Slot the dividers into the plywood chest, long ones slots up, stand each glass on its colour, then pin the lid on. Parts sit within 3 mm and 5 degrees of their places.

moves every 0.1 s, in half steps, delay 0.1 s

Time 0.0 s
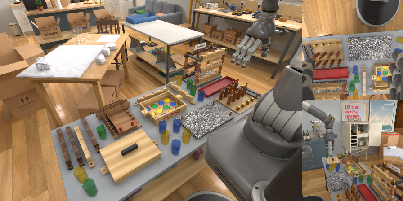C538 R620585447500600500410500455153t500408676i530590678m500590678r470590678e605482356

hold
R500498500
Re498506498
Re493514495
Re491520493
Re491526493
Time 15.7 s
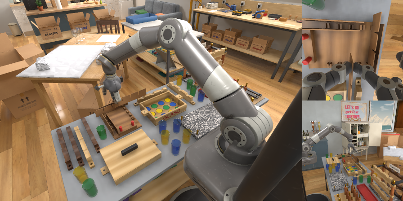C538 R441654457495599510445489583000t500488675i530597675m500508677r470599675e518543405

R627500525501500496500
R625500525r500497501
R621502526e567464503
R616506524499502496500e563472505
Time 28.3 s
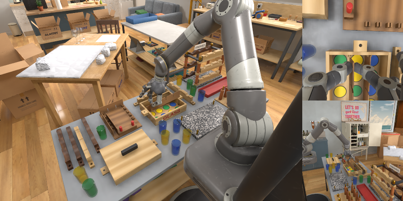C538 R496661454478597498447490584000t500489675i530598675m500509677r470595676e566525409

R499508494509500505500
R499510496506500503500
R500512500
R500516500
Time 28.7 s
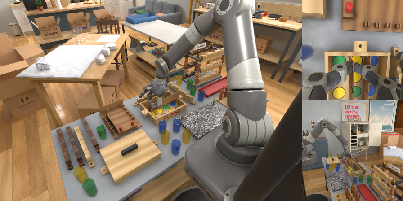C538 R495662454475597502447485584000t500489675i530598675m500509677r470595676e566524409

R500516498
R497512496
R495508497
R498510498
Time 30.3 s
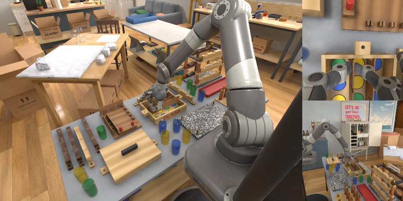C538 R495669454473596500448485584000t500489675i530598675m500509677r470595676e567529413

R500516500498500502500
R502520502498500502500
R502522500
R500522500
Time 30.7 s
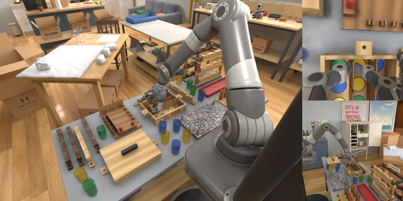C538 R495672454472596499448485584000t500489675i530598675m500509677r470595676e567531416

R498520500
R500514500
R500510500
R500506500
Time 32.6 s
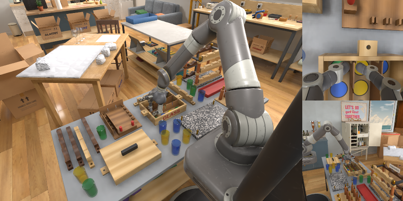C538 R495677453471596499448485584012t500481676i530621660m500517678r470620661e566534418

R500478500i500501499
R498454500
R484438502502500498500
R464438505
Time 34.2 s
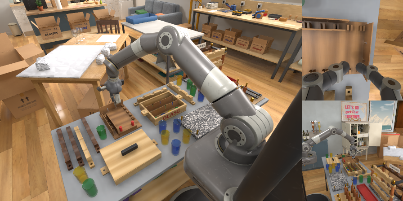C538 R430662466486598511446483582012t500481676i530624657m500517678r470625657e515552410

R430510516506500497500
R451522511506500499500
R473528506504500499500
R488516504
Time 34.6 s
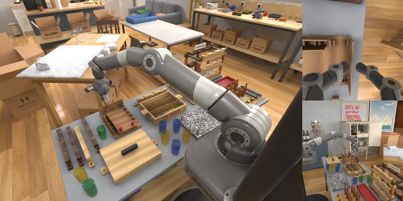C538 R414665469489598515445482582012t500481676i530624657m500517678r470625657e501570407

hold
hold
hold
R502518502
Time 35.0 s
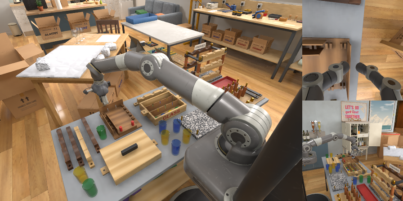C538 R413667469490598516445481581012t500481676i530624657m500517678r470625657e500573406

R502536502
R502542502500500502500
R500536500t500504500m500496500
R500522500
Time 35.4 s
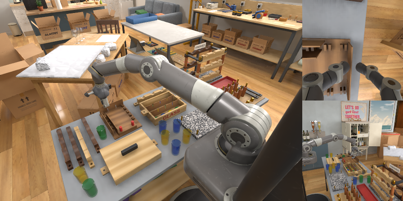C538 R413673470489598516445481581012t500481676i530624657m500517678r470625657e500576407

Rt500504500m500496500
Rt500504500m500495500
Rt500504500
R500500500t500504500m500495500
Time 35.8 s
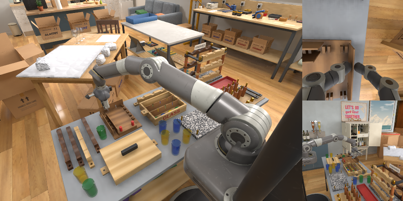C538 R413676470489598516445480581004t500486676i530624657m500512678r470625657e499577407

Rt500501500m500499500
Rt500505497i500497503m500490495r500497503
Rt500511494i500493506m500480490r500493506
R500498500t500516492i500493506m500475486r500493506
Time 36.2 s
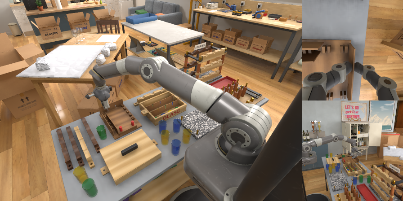C538 R413676470489598516445480581000t500487676i530624658m500510678r470625657e499577407

R500478500i500492506m500477488r500492506
R500456500i500492506m500477488r500492506
R502428500i500492506r500492506e512462498
R508412499500498498500i500492505r500492505e516454500
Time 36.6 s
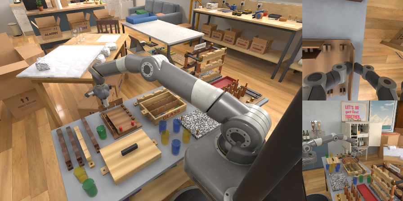C538 R413672470488598516445480581000t500488675i530615665m500509677r470615665e500575407

R530420498500488498500i500492505r500492505
R556442498500476498500i500493504r500492505
R582470497498466498500i500493504r500492505
R598490496497460496500i500494503r500493504
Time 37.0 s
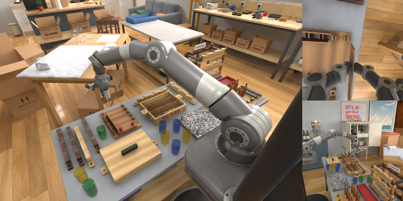C538 R419655469488598515437480576000t500488675i530605671m500509677r470606671e508559408

R610498495497454496500
R618498494499450496500i500496502
R626498495499448494500i500496502r500498501
R626500495499448494500
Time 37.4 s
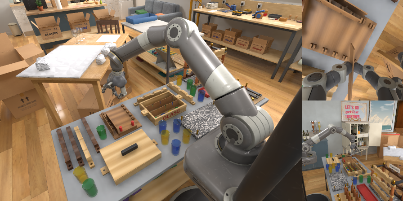C538 R443654468485598511415482549000t500488675i530599674m500509677r470599675e528542412

R627500497499448494500
R627500497499448494500
R626500495499448496500i500498500r500499500
R626500495499446496500e597478503
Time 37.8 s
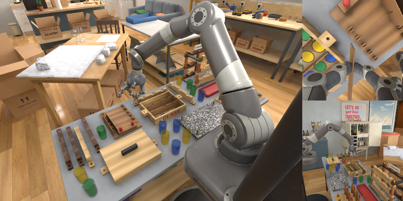C538 R471653467486599506402485511000t500488675i530596676m500509677r470598675e549532413

R626498495499446494500e595484499
R627498497501448496500r500497501
R621504495501450496500
R613508496501454496500
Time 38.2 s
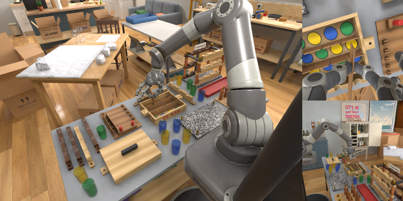C538 R500653465487599502405488470000t500488675i530594676m500509677r470597676e570527412

R585520498500464498500
R548534499500480498500
R520534499500492498500
hold
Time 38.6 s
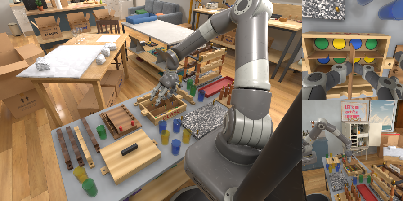C538 R518658464488599499417489445000t500488675i530594676m500509677r470595676e582527411

hold
R502498502
R500500502
R498500500
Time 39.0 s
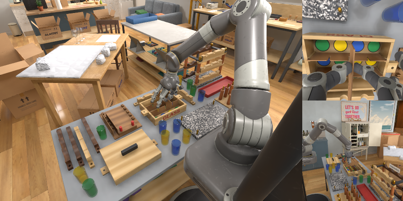C538 R519659464488599499417490445000t500488675i530594676m500509677r470594676e582528412

R498500500
hold
hold
R500502500
R500510502498500502500
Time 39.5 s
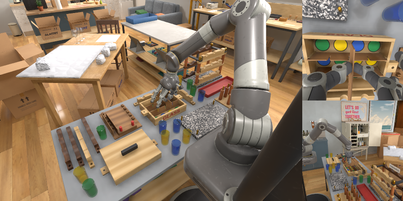C538 R519660465488599499417490445000t500488675i530594676m500509677r470594676e582528412

R502520502497498506500
R502520502
R502516500
R499512496
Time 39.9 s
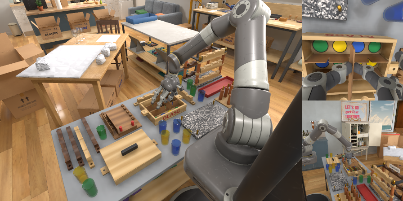C538 R519663465486599498418487444000t500488675i530595676m500509677r470594676e584531414

R501510496
R504510497
R502514498498500500500
R498518502495500497500
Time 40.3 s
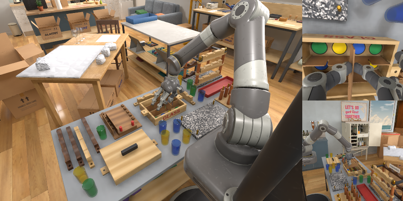C538 R520666464486599498418487444000t500488675i530595676m500509677r470594676e583532415

R497518506493500495500
R496510503494500497500
R498502500498500498500
hold
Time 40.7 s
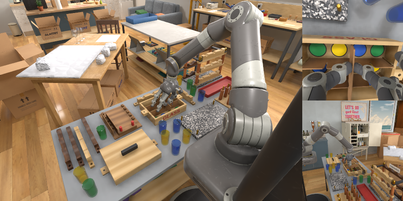C538 R519669465488599493418486445000t500488675i530595676m500509677r470594676e582535419

hold
hold
hold
R502498498
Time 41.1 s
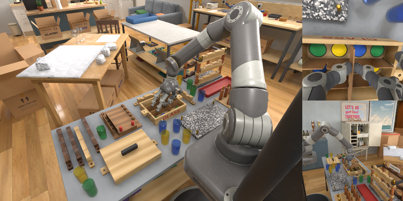C538 R519669465488599493418487445000t500488675i530595676m500509677r470594676e581535419

hold
hold
hold
R500508500498500500500
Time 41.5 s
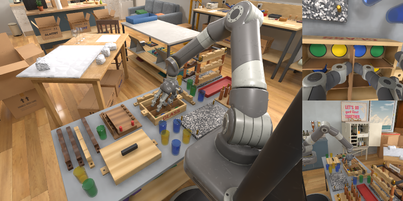C538 R519669465488599494418487445000t500488675i530595676m500509677r470594676e582535418

R498516502
R498522502498500498500
R500522500
R500522500
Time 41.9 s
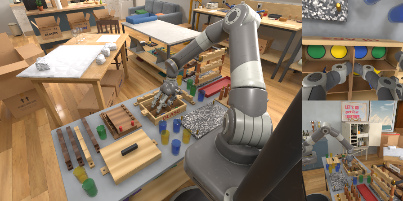C538 R519673465489599492418486445000t500488675i530595676m500509677r470594676e581537420

R500520500
R500514500
R500510500
hold
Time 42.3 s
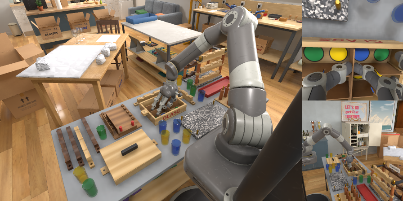C538 R519676465489599492418486445000t500488675i530595676m500509677r470594676e580540422

Rt500511495m500483492
Rt500504499m500494498
R500500500t500499500m500501500
Rt500498500m500502500
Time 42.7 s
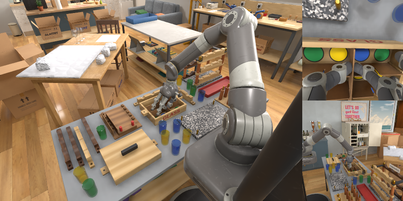C538 R519677465489599492418486445000t500488675i530595676m500510677r470594676e580540422

Rt500496500m500503500
Rt500496500m500503500
Ri500502499m500503500r500502499
Ri500512494m500503500r500513494
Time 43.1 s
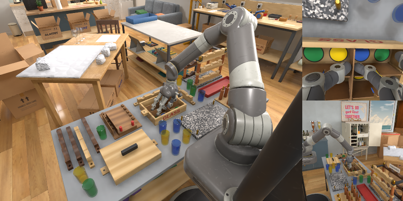C538 R519677465489599492418486445005t500484675i530595676m500513678r470595676e580540422

Rt500498500i500520489r500517491
Rm500502500r500517490
Rt500498501i500515490r500514490
Ri500512491r500513490
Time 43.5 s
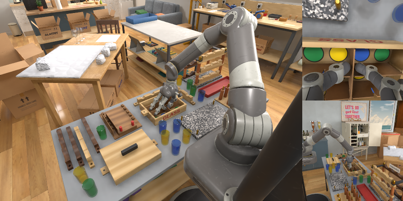C538 R519677465489599492418486445010t500483675i530613666m500515678r470612667e580540422

R500488500i500510493r500511492
R500466500i500506495r500507494
R493446495500500502500
R478436487r500501499
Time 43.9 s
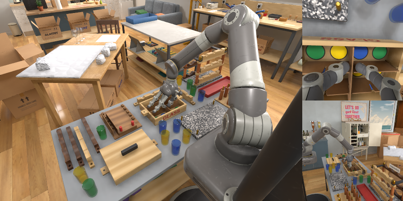C538 R519672465489599492418486445012t500481676i530623658m500516678r470623659e580538421

R452446476503500506500i500503497
R420470461503498510500i500505496
R402492449503498510500
R394500446503498510500i500503497e460498502
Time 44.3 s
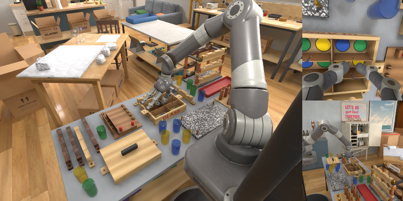C538 R505662458484598494419483444012t500481676i530623658m500516678r470623659e578531416

R391498444504498512500
R393498444504498514500
R393498444504498514500
R391500444504498514500
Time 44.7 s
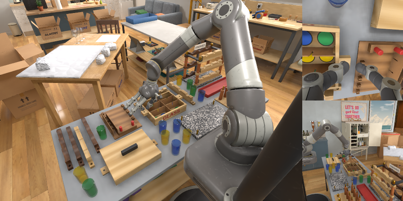C538 R481662446475597497421478442012t500481676i530625657m500516678r470623659e568531415

R391500444504498514500
R393498444504498514500
R396498446504498514500
R398502450506498513500
